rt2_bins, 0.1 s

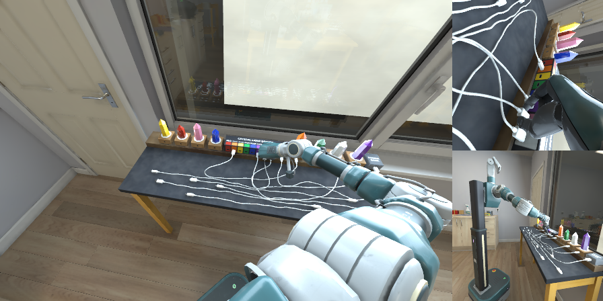R 431 -503 63, 34 -36 -87, 73 69 0, 5, tips 16 32 125, 16 58 126, 6 45 63, -10 43 56, -22 42 51. Base. Head -35 48. Camera 114 -49 694, 55 -38 -74, -57 -82 0

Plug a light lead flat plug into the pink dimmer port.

0 128 128 128 136 120 126 255 128 128 128 128 128 128 128 128 128 128 128 128 128 128 128 128 128 128 128 128
